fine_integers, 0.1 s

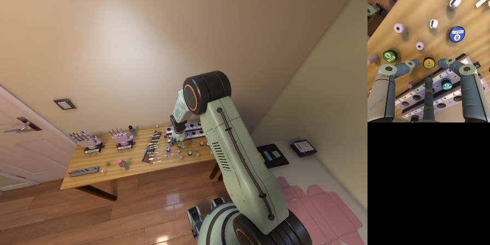R 474 83 746, 0 0 -100, 97 25 0, 43, tips 0 -29 147, 26 15 147, -26 15 147. Base. Camera 46 187 1506, 61 -19 -77, -30 -95 0
47387,8342,74570,19186,24842,24,4328,0,-2929,14663,2567,1493,14676,-2584,1511,14681,0,0,0

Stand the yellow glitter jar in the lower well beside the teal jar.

47411,8346,72800,19185,24831,42,4324,0,-2887,14662,2577,1531,14667,-2583,1512,14687,-20,-6,0
